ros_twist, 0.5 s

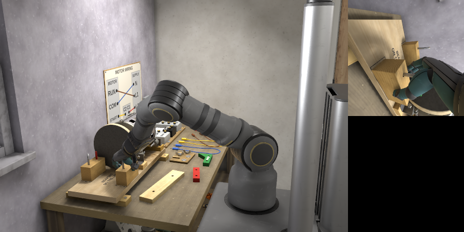R 548 -200 97, 0 -56 -83, 100 1 0, 45, tips 13 10 105, 18 68 106, 4 68 105. Base. Camera 0 862 612, 30 -92 -26, -95 -31 -2

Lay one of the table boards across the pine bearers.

twist: {linear: {x: 0.000, y: 0.000, z: 0.000}, angular: {x: 0.00, y: 0.00, z: 0.00}}
gripper: {position: 0.058}
thumb: {thumb_x: 0.000, thumb_y: -0.010, thumb_z: 0.000}
index: {index_x: 0.000, index_y: 0.012, index_z: 0.000}
middle: {middle_x: 0.000, middle_y: 0.013, middle_z: 0.000}
cmd_vel: {linear: {x: 0.000, y: 0.000}, angular: {z: 0.000}}
